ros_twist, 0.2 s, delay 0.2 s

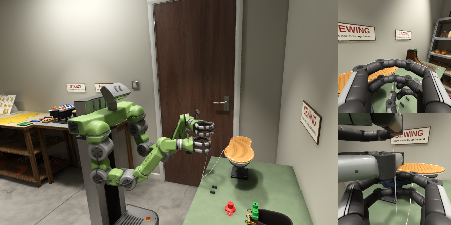R 668 -12 1001, 95 31 0, 31 -95 0, 12, tips 18 -14 131, 18 14 131, -18 14 130, -18 -14 130. L 668 -15 1075, 78 -63 0, -63 -78 0, 0, tips 19 5 131, 18 -6 131, -18 -6 131, -18 7 131. Base. Camera 890 -1037 1444, -40 89 -24, 92 40 -5

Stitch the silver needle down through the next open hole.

right_twist: {linear: {x: -0.085, y: -0.087, z: -0.038}, angular: {x: 0.00, y: 0.00, z: 0.00}}
right_gripper: {position: 0.012}
right_thumb: {thumb_x: 0.000, thumb_y: 0.000, thumb_z: 0.000}
right_index: {index_x: 0.000, index_y: 0.000, index_z: 0.000}
right_middle: {middle_x: 0.000, middle_y: 0.000, middle_z: 0.000}
right_ring: {ring_x: 0.000, ring_y: 0.000, ring_z: 0.000}
left_twist: {linear: {x: 0.012, y: 0.002, z: 0.007}, angular: {x: 0.00, y: 0.00, z: 0.00}}
left_gripper: {position: 0.000}
left_thumb: {thumb_x: 0.000, thumb_y: 0.000, thumb_z: 0.000}
left_index: {index_x: 0.000, index_y: 0.000, index_z: 0.000}
left_middle: {middle_x: 0.000, middle_y: 0.000, middle_z: 0.000}
left_ring: {ring_x: 0.000, ring_y: 0.000, ring_z: 0.000}
cmd_vel: {linear: {x: 0.000, y: 0.000}, angular: {z: 0.00}}
